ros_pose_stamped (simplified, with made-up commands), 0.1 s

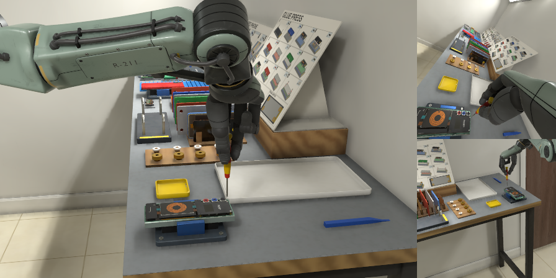R 632 -217 145, 5 7 -100, 74 66 8, 1, tips 22 45 148, 31 67 151, 8 63 149, -13 51 69. Base. Camera 245 -787 425, 49 80 -35, 85 -52 0
pose: {position: {x: 0.6319, y: -0.2173, z: 0.1454}, orientation: {x: 0.408, y: 0.912, z: 0.043, w: 0.008}}
gripper: {position: 0.0009}
thumb: {thumb_x: 0.0215, thumb_y: 0.0450, thumb_z: 0.1485}
index: {index_x: 0.0312, index_y: 0.0670, index_z: 0.1505}
middle: {middle_x: 0.0078, middle_y: 0.0630, middle_z: 0.1494}
ring: {ring_x: -0.0135, ring_y: 0.0509, ring_z: 0.0694}
base: {forward: 0.0000, left: 0.0000, turn_left: 0.000}

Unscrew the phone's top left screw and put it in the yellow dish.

pose: {position: {x: 0.6310, y: -0.2156, z: 0.1470}, orientation: {x: 0.533, y: 0.845, z: 0.041, w: 0.016}}
gripper: {position: 0.0000}
thumb: {thumb_x: 0.0224, thumb_y: 0.0505, thumb_z: 0.1469}
index: {index_x: 0.0293, index_y: 0.0608, index_z: 0.1482}
middle: {middle_x: 0.0079, middle_y: 0.0633, middle_z: 0.1495}
ring: {ring_x: -0.0135, ring_y: 0.0509, ring_z: 0.0693}
base: {forward: -0.0001, left: 0.0001, turn_left: 0.000}
